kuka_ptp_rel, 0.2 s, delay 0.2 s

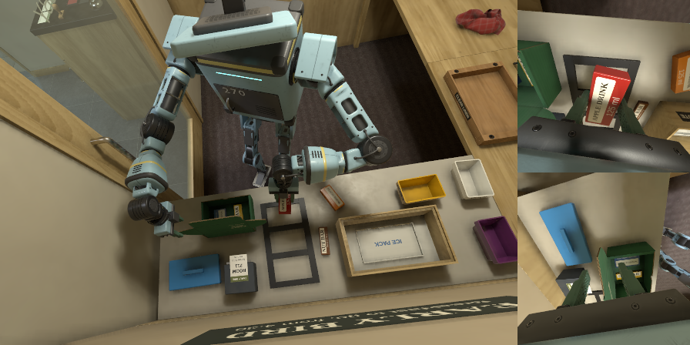R joints 87 5 -54 39 62 -93 -89, 636 -103 219, 4 18 -98, -89 -44 -12, 52. L joints 70 52 -77 124 54 -90 85, 398 233 130, 24 7 -97, -27 96 0, 49. Torso joints 506. Base. Camera 696 366 1182, -33 -24 -91, -31 94 -13

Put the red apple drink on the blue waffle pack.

L: PTP_REL {A1 1.22, A2 -10.20, A3 0.01, A4 -8.10, A5 -1.08, A6 -2.82, A7 2.81}
L: GRIP(44.0)
